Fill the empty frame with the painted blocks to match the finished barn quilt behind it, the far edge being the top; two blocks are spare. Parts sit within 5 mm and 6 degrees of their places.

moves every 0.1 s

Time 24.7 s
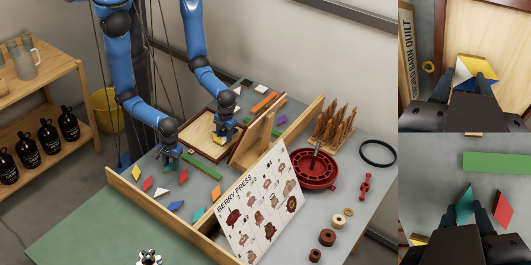C544 R470833545501600500590499457036e419785605 L528829585500600500422500563045e499780659

R500500500500500500490
R500498500500500500490 L500498501
R500489500 L500493501
R501480501 L500488501
R504482505 L501489504
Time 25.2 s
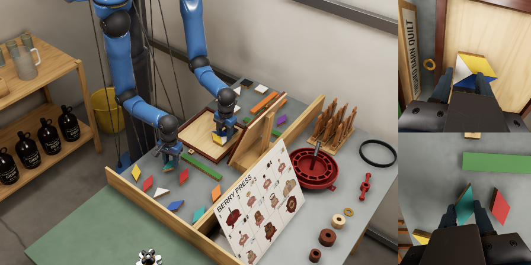C544 R470828545501600500590499457036e420785605 L528826586500600500422500563045e499780659

R510486511500501500500 L503494510500501500524
R521486523500503500500 L505496519
R531486534501504500500 L507496529500501500500
R536491539501504500500 L509497537
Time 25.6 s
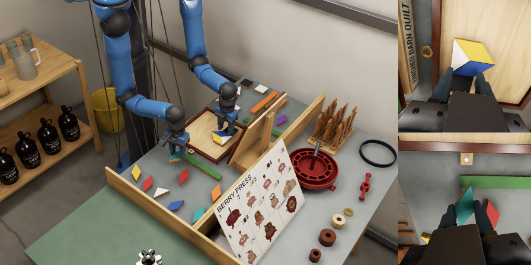C544 R479822554500600500589499454036e420785604 L531824594500600500423500564046e498782665

R537497540500505500500 L510499541500502500500
R537500541500505500500 L510500543
R538500540501505499500 L510500542501502500500
R538500540501505499500 L510500542501502500500
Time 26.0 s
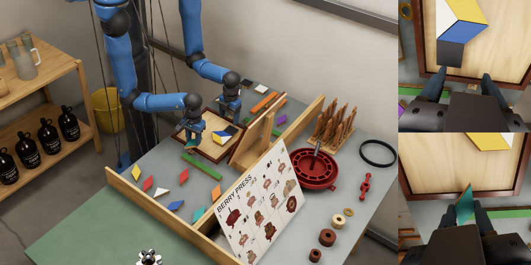C544 R496821572500600499585499447036e425785602 L535824612500600500425500566069e494784678

R537500540501505500500 L510500542
R538500541501505500500 L510501543500502500500
R538501541501505500500 L510501542
R537502541501505500500 L509502537501501500500
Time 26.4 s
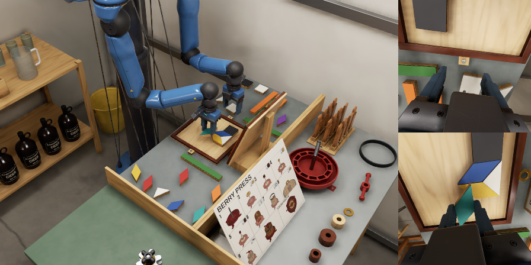C544 R513821590500600500581500441036e437784602 L540824631500600499427500568069e488785688

R536502538500504499500 L507503532501501500500
R527503528500503499500 L505503522
R516504517 L503502513501501499500
R507503507501501500500 L501501506
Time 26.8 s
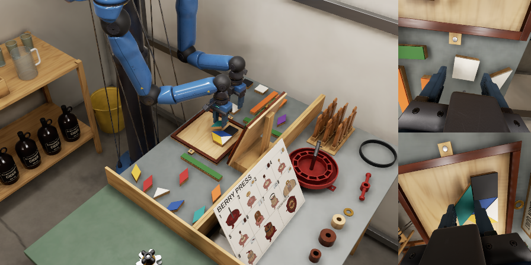C544 R525823602500600499578500437036e446781604 L542825642500600500428500569069e483785692

hold
L500500499500500500500
hold
hold
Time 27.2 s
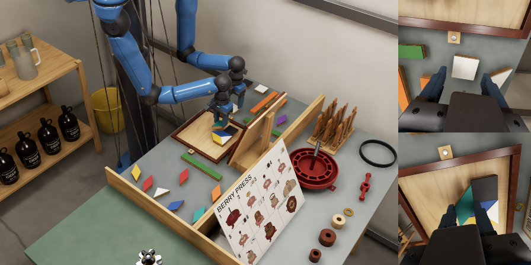C544 R525823603500600500578500437036e447781604 L542825642500600500428500569069e483785692

hold
R501500501
hold
R500499501
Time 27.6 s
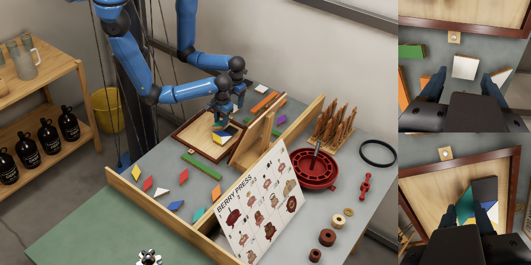C544 R525823603500600500578500437036e447781604 L542825642500600500428500569069e483785692

hold
hold
hold
R499504499 L500504500
R499509499500501499500 L500508500
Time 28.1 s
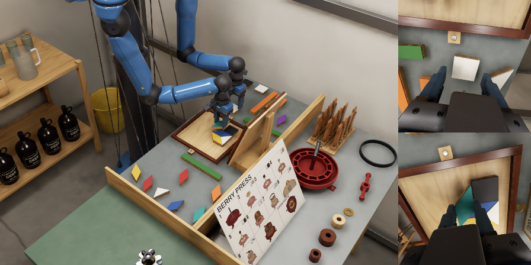C544 R525824603500600500578500437036e447781604 L542827642500600500428500569069e483785692

R499511499 L499509501
R500512499 L499509501
R500510499 L500510500
R500506499 L500510500
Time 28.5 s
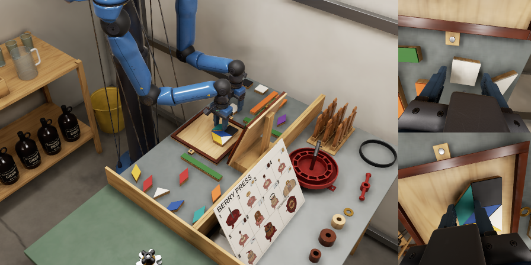C544 R525829603501600500577500436036e445781604 L542831642500600500428500569069e482785693

L500507500
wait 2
R500500500500500500510 L499499500500500500460
R500500500500500500509 L499499500500500500460
L500500500500500500460
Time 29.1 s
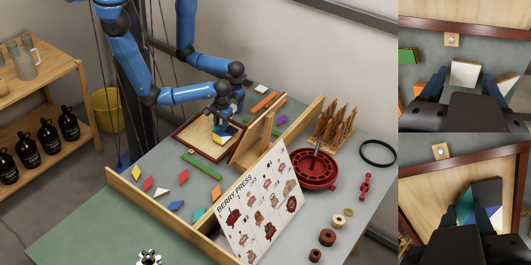C544 R525829602501600500577499436036e445781604 L542832642500600500428500569069e482785693

hold
L500500500500500500460
L500499500500500500490
R500499500 L500498500500500500490
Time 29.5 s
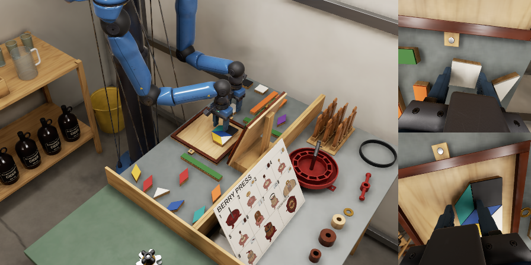C544 R525829602501600500577499436045e445781604 L542832642500600500428500569052e482785693

R500493500 L500489500500500500490
R500487499 L500480499
R496489494500498500500 L498482495
R491493486500495500508 L495487487500499500500
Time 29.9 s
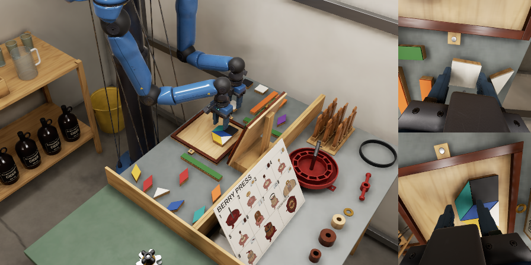C544 R524825601501600500578499437045e445781604 L542826641500600500428500569052e483785692

R483496472500491500500 L490487473
R476496459500487500500 L485486461500499500500
R472498453500485500500 L483492455500498500500
R472500452499485501500 L482497453
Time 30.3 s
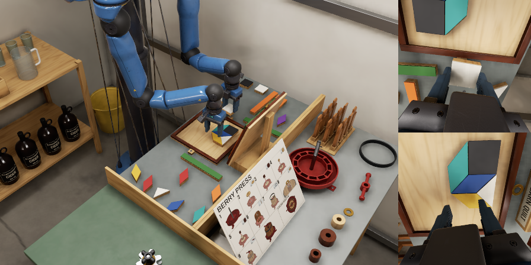C544 R515824585501600501588499452053e438783601 L536821626501600501426500568052e489785686

R473500453499486501500 L482500453499499501500
R473500454499486500500 L483500454499498501500
R472500453499485500500 L483500453
R472500453500485500500 L482500453499498500500
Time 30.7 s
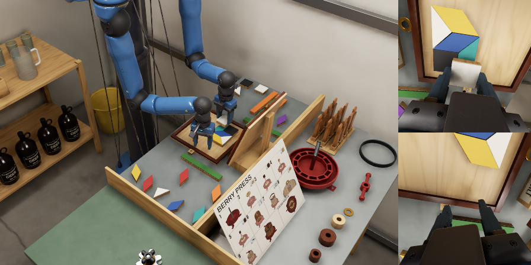C544 R504824567501600500596499470053e432784598 L529821607500600501425500566052e495784674

R473500453500485500500 L482500453
R473500453499485501500 L483500453500499500500
R473501452499485501500 L483501453500498500500
R474503455499486500500 L484502456
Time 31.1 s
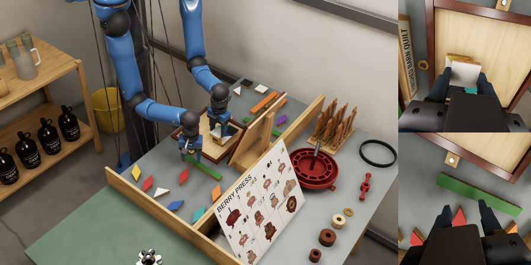C544 R490824544500600501600500496053e431784594 L520822584500600501423500564052e497780658

R480503466499490500500 L488503468499499501500
R488503479499494501500 L492503481
R495501491 L496502492
hold
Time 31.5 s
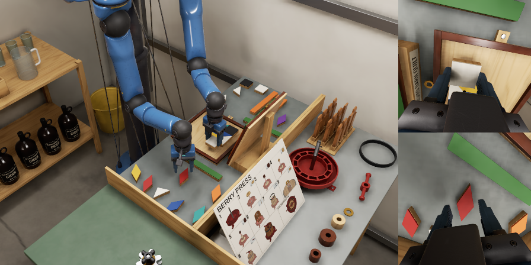C544 R484825533500600500600500507053e432783591 L516823573500600500422500563052e497776650

L501499501
hold
hold
hold
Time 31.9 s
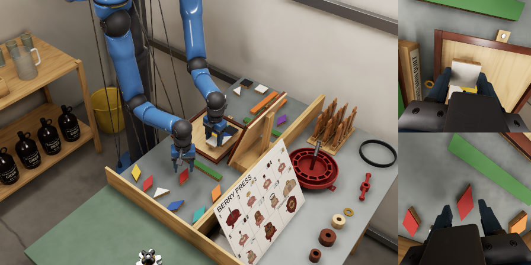C544 R484825533500600500600500507053e432783591 L516823574500600500422500563052e498776650

R500505500 L500504500
R500509501 L500509500500500499500
R500510501 L500512501
R500510500500499499500 L501512501
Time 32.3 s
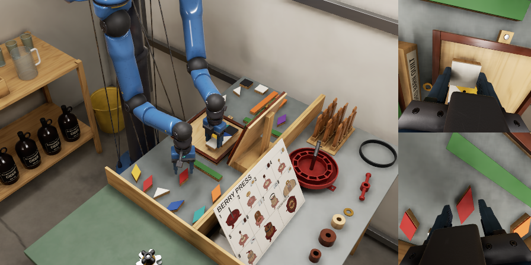C544 R484829533500600500600500507053e431784592 L516826574500600500423500563052e497777651

R500510500 L501511502
R500510500 L501510501
R500506500
hold
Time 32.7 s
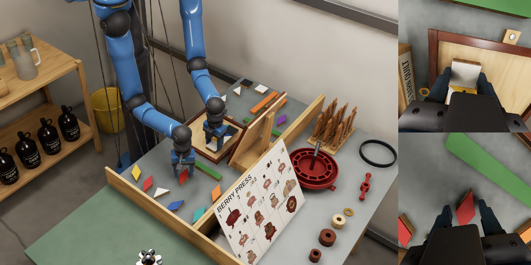C544 R484833533501600500600499508053e431784592 L517830574500600500422500563052e497777651

L500500501
R500500500500500500460 L500500501500500500510
R500500500500500500460 L500500500500500500509
R500499500500500500460 L500500500
hold
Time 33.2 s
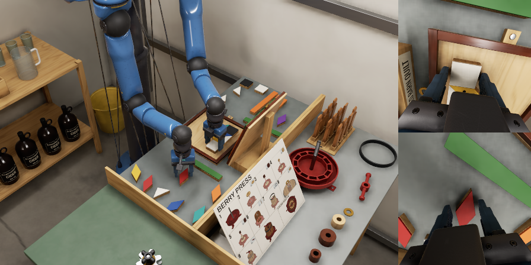C544 R484833533501600500600499508045e431784592 L517830574500600500422500563062e497777651

R500500500500500500460
R500500500500500500490
R500494500500500500490 L500496500
R500484500500500500490 L500488500
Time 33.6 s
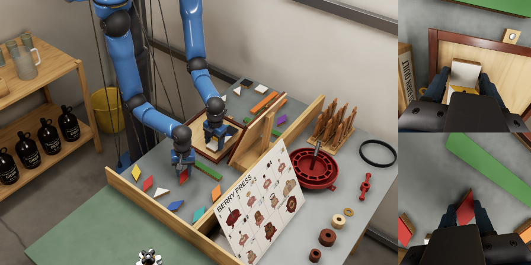C544 R484832533501600500600499508036e431784592 L517830574500600500422500563061e497777651

R501481502 L502484506500499500500
R502486506 L505487516501497500500
R505489514 L508493530501496500492
R509487524 L512496542500494500500
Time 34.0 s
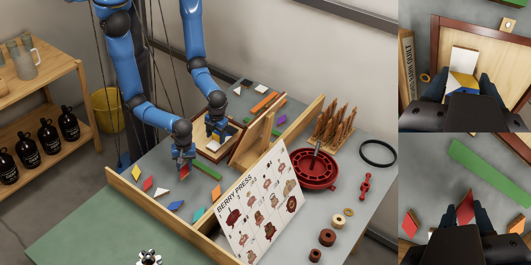C544 R485825536501600500600499508036e431784593 L519825581500600501420500560061e497779657

R514487533 L515498550500492500500
R517492540 L516499553500492500500
R518496544 L516500553500492500500
R518498545500499500500 L516500552500492500500
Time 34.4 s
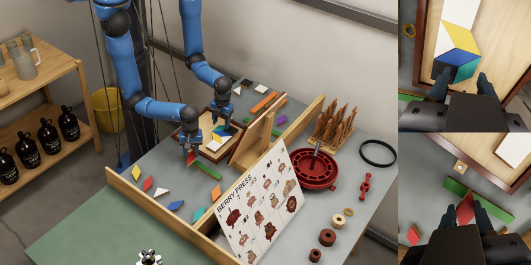C544 R492821553500600500600500508036e429784598 L526824604500600500413500550053e494784675

R518500545 L516500551501492500500
R519500544 L515500551501493500500
R519500544 L515500551501493500500
R519500545501499500500 L516500551501492500500
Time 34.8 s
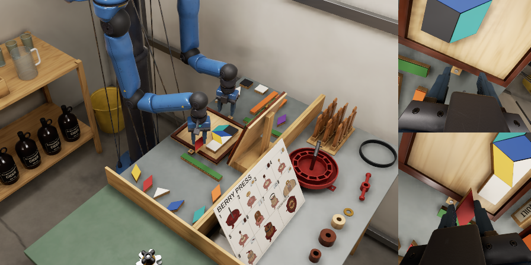C544 R501821573500600499600500508036e429785601 L533824627500600500408500540053e487785689

R519500545 L516500551500492499500
R519500544 L516501552500492499500
R519500544 L516501552501492500500
R519500544 L516500551501492500500
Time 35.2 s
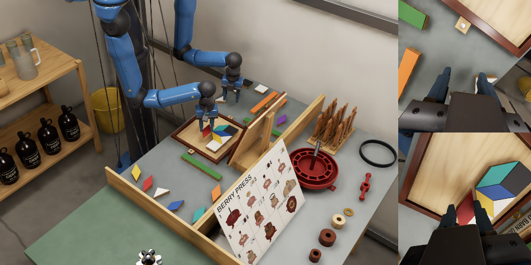C544 R509821593500600499600500509036e433784603 L540824650500600500404500528053e477784696

R519501541 L517500551501492500500
R517503537501499500500 L517501552501492500500
R513504529 L515503546501493499500
R508503518 L511505535501495499500
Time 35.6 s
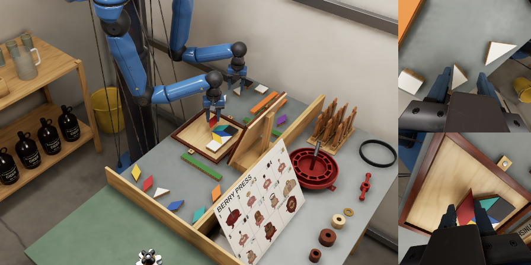C544 R516822609500600500599500510036e439783605 L547824672500600500401500516053e472784692

R504502509 L507504522501497500500
hold
R500500500 L501500502
hold
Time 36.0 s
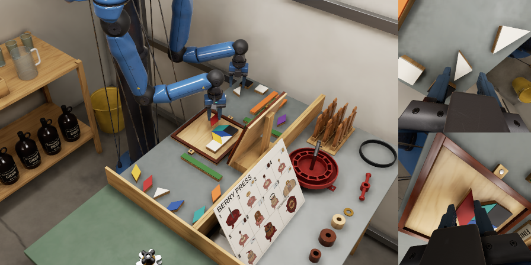C544 R517823611500600500599500510036e440783606 L548825677500600500401500514053e472784691

hold
R500504500 L500505500
R500509500 L500509500
R500512500 L500510500
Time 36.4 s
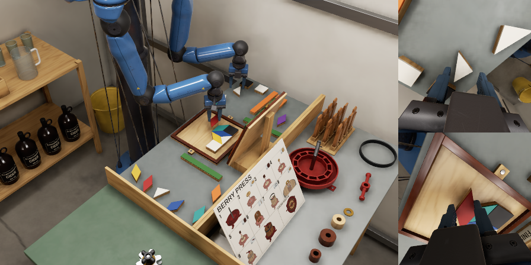C544 R517825611500600500599500510036e439783606 L548827677499600500401499514053e472784691

R500512499 L500509500500500499500
R501511499500500499500 L500510500
R501509499 L500510500
R500506499 L500506500
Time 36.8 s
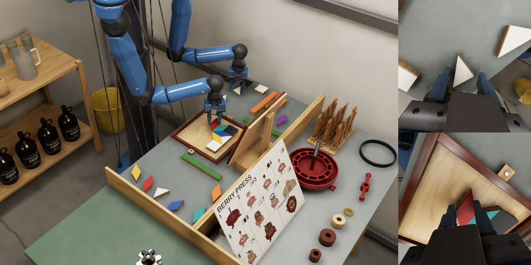C544 R518830611501600500599499510036e438783606 L549832677500600500401500514053e470783691

L500502500
hold
R500499500500500500510 L500500500500500500460
R500499500500500500509 L500500500500500500460
L500499500500500500460
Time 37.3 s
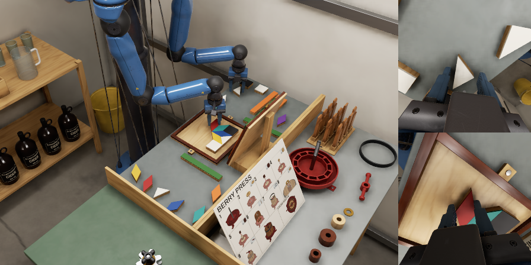C544 R518830611501600500599499510036e438783606 L549833677500600500401500514053e470783691

hold
L500500500500500500460
L500500500500500500490
R500499500 L500498500500500500490
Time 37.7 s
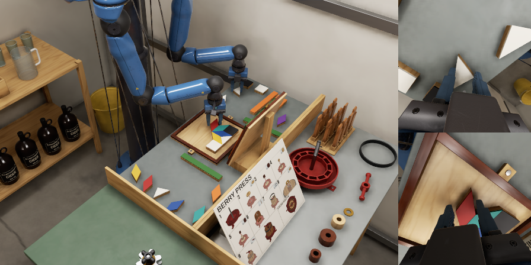C544 R518830611501600500599499510045e438783606 L549832677500600500401500514036e470783691

R500492500 L500489500500500500490
R499485500 L500481499
R495487495500501500500 L499484496500499500500
R490492487500503500508 L497489492500497500500
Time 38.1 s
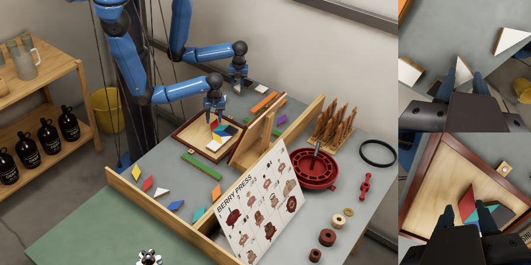C544 R516825609501600500600499509045e438783605 L548826676500600500401500512036e471783691

R480494474500506501500 L495490485500493500500
R471495463500509501500 L492488478500490500500
R467498458500511500500 L490489472500487500500
R467500458500511500500 L489493468499486500500
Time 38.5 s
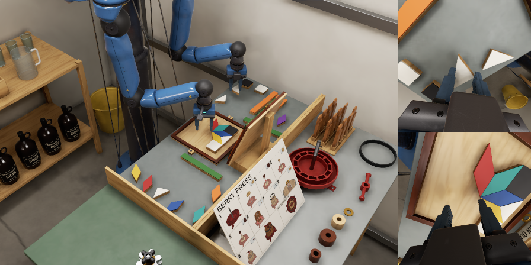C544 R504824593501600501600499495053e428785603 L545822666501600501400501496036e472784694

R467500458499510500500 L489497467499486501500
R467500458499510500500 L489499468499485501500
R468500458499511501500 L489500468499485500500
R467501458499511501500 L489500467500485500500
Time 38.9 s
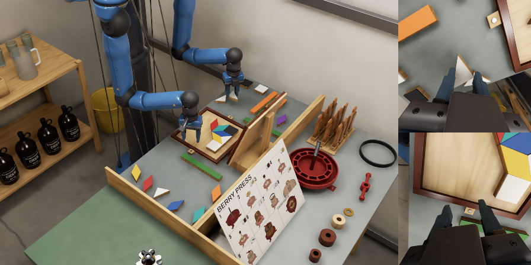C544 R489824574501600500598499479053e419785605 L540821651501600501404501473036e476784696

R467501457500510500500 L489500467500485500500
R467500457500510500500 L489500467499485501500
R468500457499511501500 L489500467499485501500
R467500458499511501500 L489500468499485500500
